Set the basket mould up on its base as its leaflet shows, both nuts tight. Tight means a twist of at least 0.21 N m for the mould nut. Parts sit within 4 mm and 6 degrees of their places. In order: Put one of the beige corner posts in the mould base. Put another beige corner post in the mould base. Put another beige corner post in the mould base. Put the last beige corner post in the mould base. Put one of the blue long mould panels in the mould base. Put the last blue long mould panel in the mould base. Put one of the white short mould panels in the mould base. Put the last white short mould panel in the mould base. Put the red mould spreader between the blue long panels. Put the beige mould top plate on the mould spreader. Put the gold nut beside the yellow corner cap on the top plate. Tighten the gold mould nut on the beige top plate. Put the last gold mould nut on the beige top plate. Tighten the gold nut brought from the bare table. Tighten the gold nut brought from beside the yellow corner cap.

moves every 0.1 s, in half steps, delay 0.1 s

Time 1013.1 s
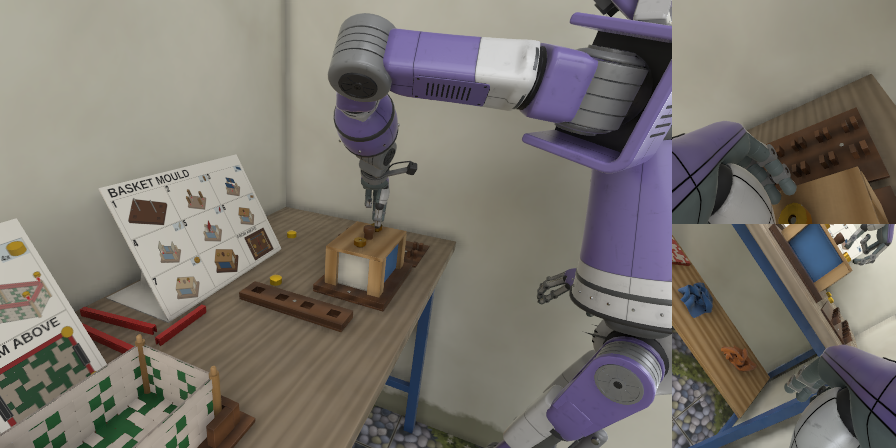C521 R650635467494593536405485526096t515488623i521606624m504606625r487607622e720540417 L530589490500600499492499400033t515477624i524429625m506428625r490460566e508502406

L496498501502408502500
L497496504502398500500
L500498502502390500500e516540556
L502500502502390502500
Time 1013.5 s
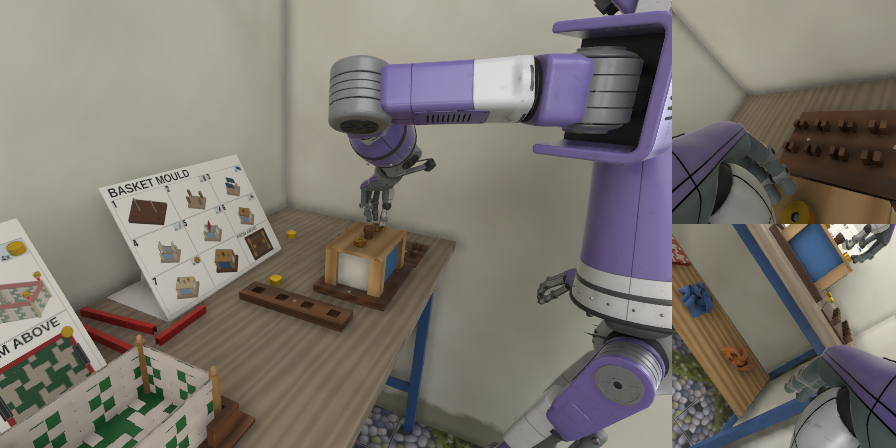C521 R650635467494593536405485526096t515488623i521606624m504606625r487607622e720540417 L530589490501600500555499416033t515477624i524429625m506428625r490460566e510514409

L502504502500390502500e533532585
L502512500498388500500e540530591
L502518500498396500500e543528583
L502522500498422502500e538528560
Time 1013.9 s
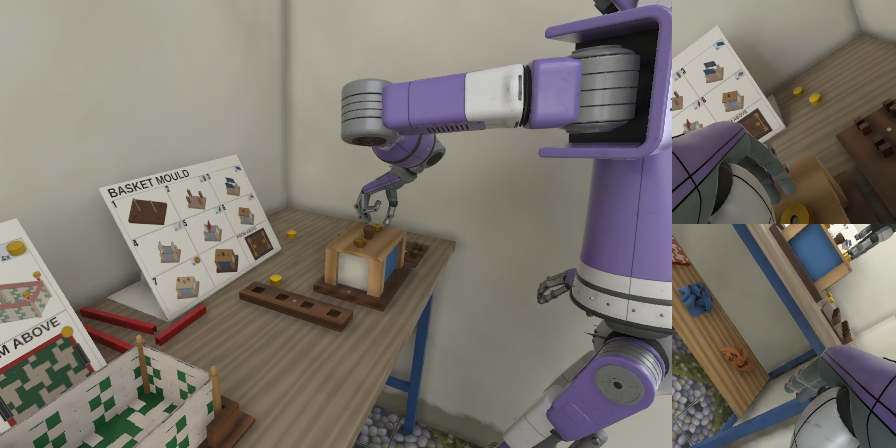C521 R650635467495593536405485526096t515488623i521606624m504606625r487607622e720540417 L530590490501600500598499479033t515477624i524429625m506428625r490460566e516520426

L500518500500446502500
L500512498500474502500
hold
hold
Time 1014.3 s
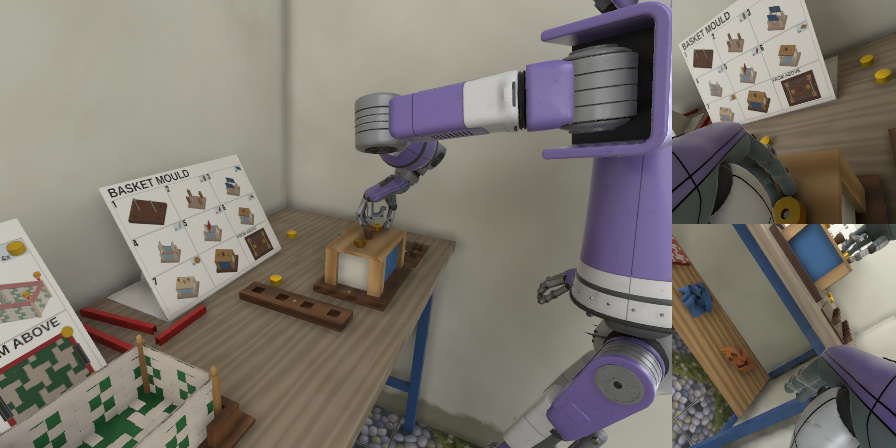C521 R650635467495593536405485526096t515488623i521606624m504606625r487607622e720540417 L530593490500600500599500511033t515477624i524429625m506428625r490460566e520523430

hold
Lt500496500i500504500m501504500
Lt500495500i500505500m501505500
Lt500495500
Lt500498500i500505500m500505500
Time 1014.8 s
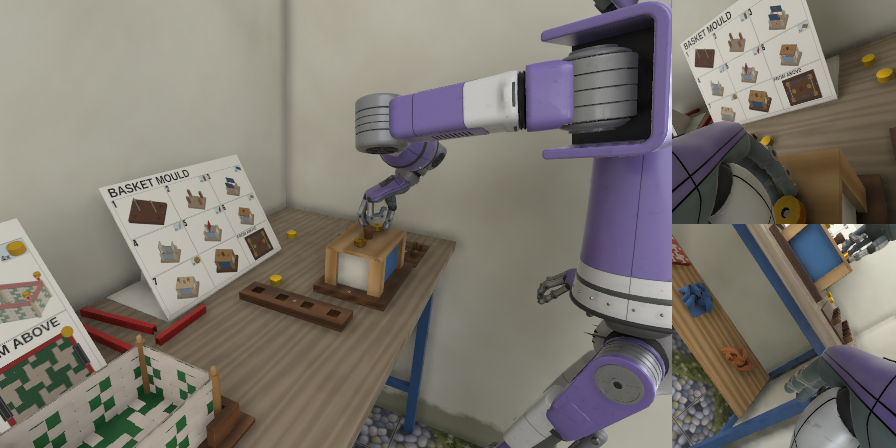C521 R650635467494593536405485526096t515488623i521606624m504606625r487607622e720540417 L530593490500600500599500511026t515474625i524434625m507433625r490460566e520523430

Lt500501500i500505500m500505500
Li500503500m500505500
Lt500492498i499502499m500502499
Lt501483496i499504498m499504498r500500497
Lt502477493i498508497m499507496
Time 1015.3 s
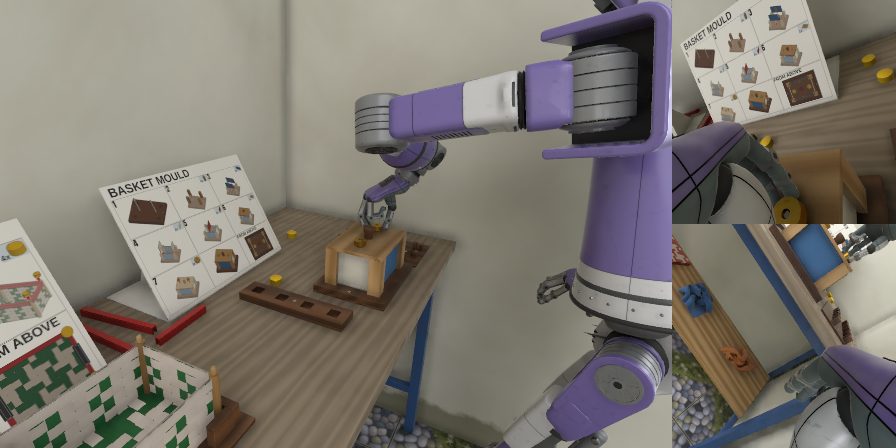C521 R650635467494593536405485526096t515488623i521606624m504606625r487607622e720540417 L530593490500600500599500511023t515473624i524436625m507435625r490460565e520523431

Lt502479494m499508496r500500497
L500500500500502500500i499510497m500510496r500500497
L498500500500514500500
L498498500500528500500r500500497
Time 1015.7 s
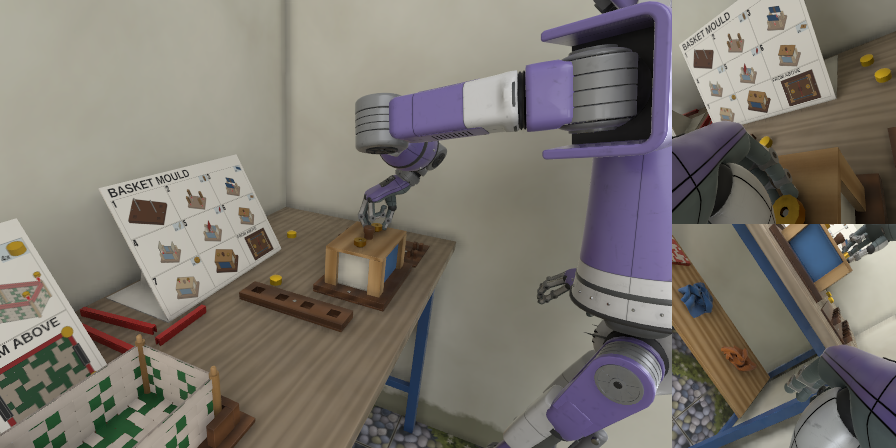C521 R650635467494593536405485526096t515488623i521606624m504606625r487607622e720540417 L530593490500600500600500507021t516472624i524437625m506435625r490460561e520523430

L498498500500546500500r500500497
L500498500500564500500e472476462
L500498500500576500500t500480494m499509497r500499497
L500498500500584500500
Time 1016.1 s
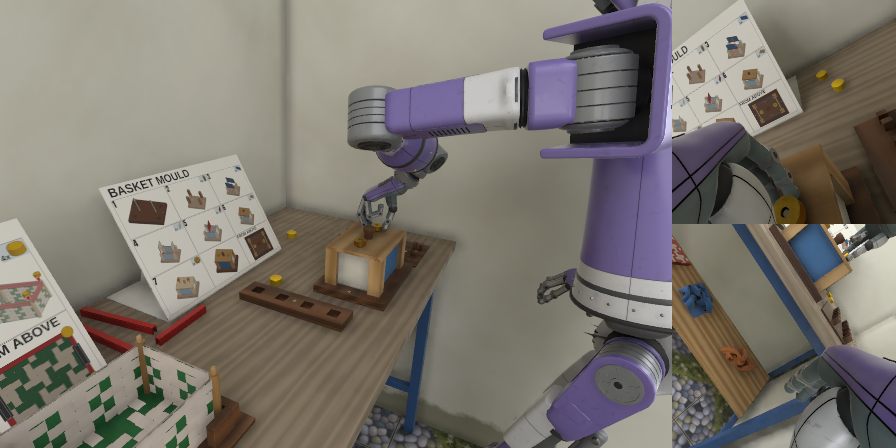C521 R650635467494593536405485526096t515488623i521606624m504606625r487607622e720540417 L530593490500600500594500466021t516472624i524437625m506436625r490459558e515519422

L498498500500584500500e473470438
L498498500500586498500r500499499
L498498500500586498500
L500498500500586500500e483468452
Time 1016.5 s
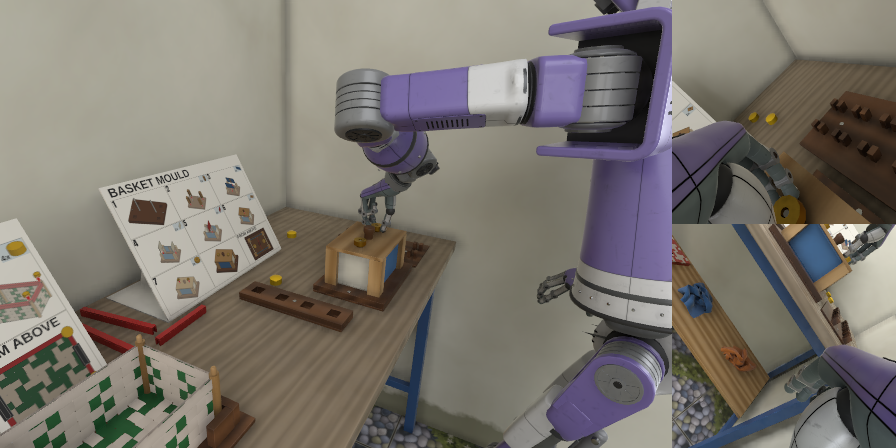C521 R650635467494593536405484526096t515488623i521606624m504606625r487607622e720540417 L530593490500600500559500419020t516472624i524437625m506436625r490458556e510514410

L500498500500586500500
L500498500500584498500
L500498500500580498500e500440508
L502500498500576498500
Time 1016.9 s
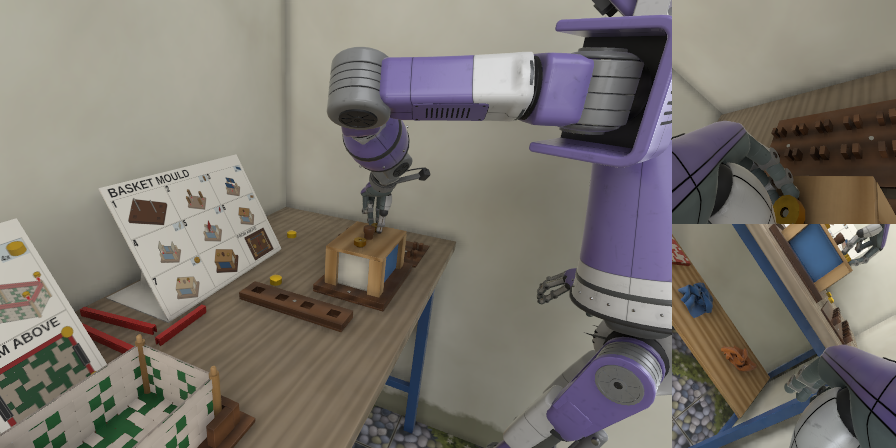C521 R650635467494593536405485526096t515488623i521606624m504606625r487607622e720540417 L530593490500600500503500400020t516471624i524437625m505435625r490458556e508505407

L502498500500554498500
L498496502500532500500e524436555
L496498501500518502500e513470527
L498498502500516502500
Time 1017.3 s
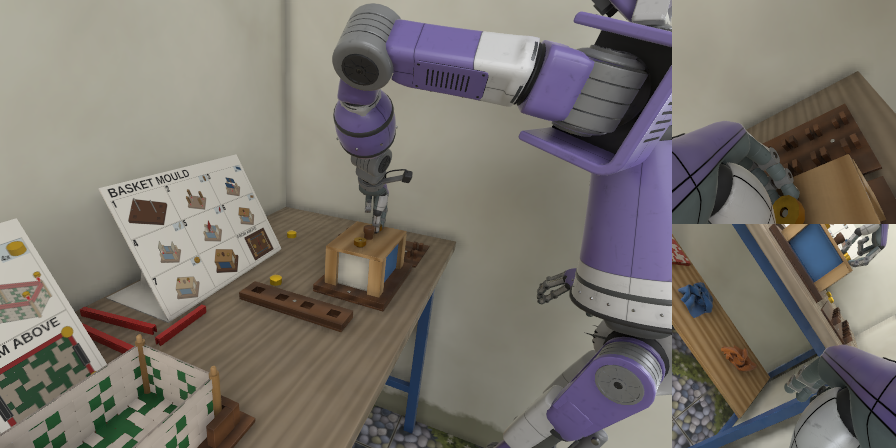C521 R650635467494593536405484526096t515488623i521606624m504606625r487607622e720540417 L530593490500600500475500403020t516471624i525437625m505435625r490458556e512492416

L500498502500516500500e490526480
L500498502500518498500t499481494m501510496r500499499
L500498500500518498500
L500498500500518500500
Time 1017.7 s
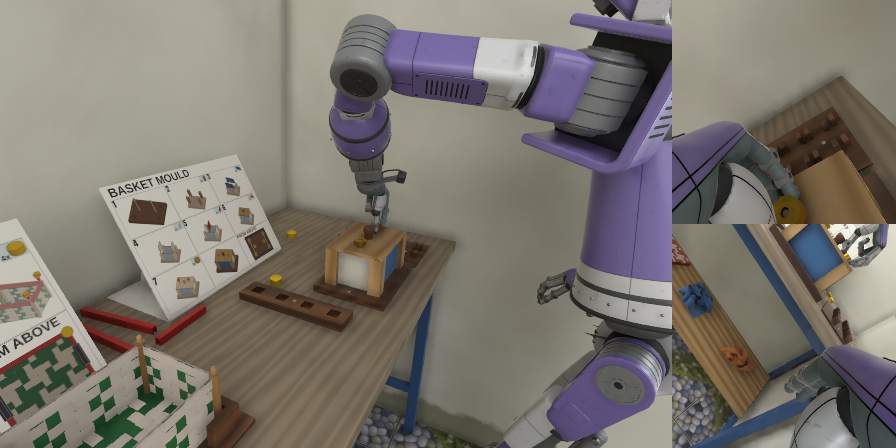C521 R650635467494593536405485526096t515488623i521606624m504606625r487607622e720540417 L530593490500600500465500406020t516472624i525437625m506436625r490457556e510497413

L500498502500518500500
L500498500500516500500
L500498500500532500500
L500498502500556500500
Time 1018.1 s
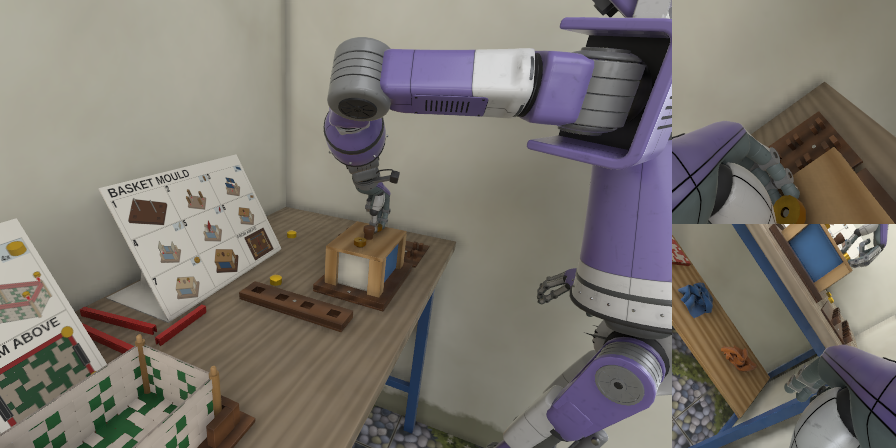C521 R650635467494593536405484526096t515488623i521606624m504606625r487607622e720540417 L530593490499600500450500413020t516472624i525437625m507435625r490457555e509507408

L498498500500576500500
L500498500500584500500
L500498502500588500500e523530561
L500498502500586500500
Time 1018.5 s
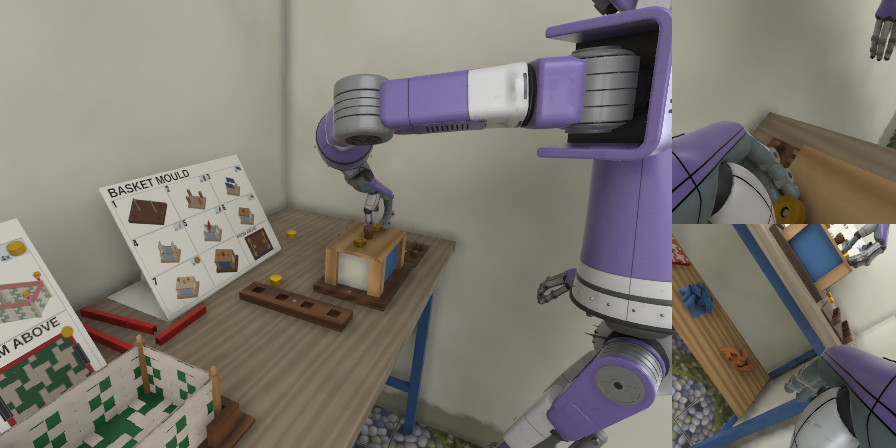C521 R650635467494593536405485526096t515488623i521606624m504606625r487607622e720540417 L530593490500600500412500453020t516472624i525437625m507435625r490457555e511517414

L500498502500586500500
L500498500498586500500e541508585
L500498500498586502500
L500498502500586502500
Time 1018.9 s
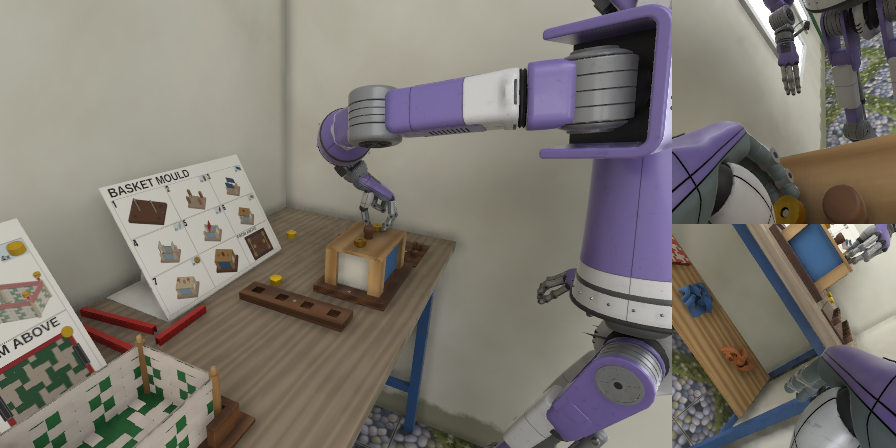C521 R650635467495593536405485526096t515488623i521606624m504606625r487607622e720540417 L530593490501600501401501512020t515471624i525437625m507435625r490457555e519520430

L500500502500580502500
L500500500500564502500
L500500500498542502500
hold
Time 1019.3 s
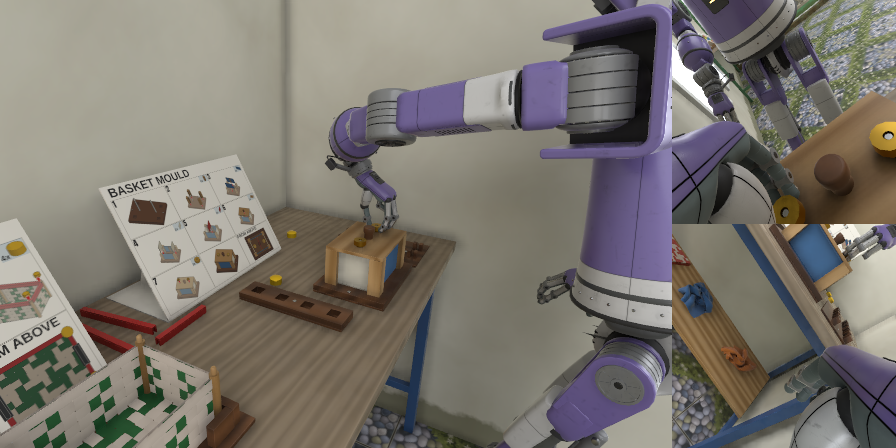C521 R650635467494593536405485526096t515488623i521606624m504606625r487607622e720540417 L530593490501600501416501554020t516472624i525437625m507435625r490457555e527521441

hold
hold
Lt499490498i499504499m500505498
L500496500t501500500i500500501m500501500
L500492500t500501500i500499500m500499500
